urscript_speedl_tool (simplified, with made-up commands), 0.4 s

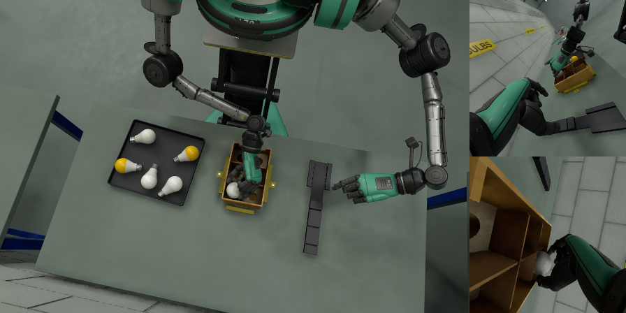R -4 998 196, -66 58 -47, 57 -1 -82, 32, tips 15 14 124, 15 79 125, 6 44 71, -10 41 63, -22 40 57. L 320 908 179, -38 93 -3, 93 38 5, 43, tips 15 -7 124, 15 -86 126, 7 -44 74, -10 -40 66, -21 -39 59. Base. Camera 1941, -1 96 29, 100 1 0

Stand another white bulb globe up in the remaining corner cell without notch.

right: speedl(in_tool([-0.040, -0.003, -0.024, 0.00, 0.00, 0.00]), a=5)
right: rq_move(165)
right: set_thumb([0.000, -0.006, 0.000])
right: set_index([0.000, 0.007, 0.000])
right: set_middle([0.000, -0.001, 0.003])
right: set_ring([0.000, 0.000, 0.003])
right: set_little([0.000, 0.000, 0.003])
left: speedl(in_tool([0.000, 0.000, 0.000, 0.00, 0.00, 0.00]), a=5)
left: rq_move(141)
left: set_thumb([0.000, 0.000, 0.000])
left: set_index([0.000, 0.000, 0.000])
left: set_middle([0.000, 0.000, 0.000])
left: set_ring([0.000, 0.000, 0.000])
left: set_little([0.000, 0.000, 0.000])
set_base([0.000, 0.000, 0.000])
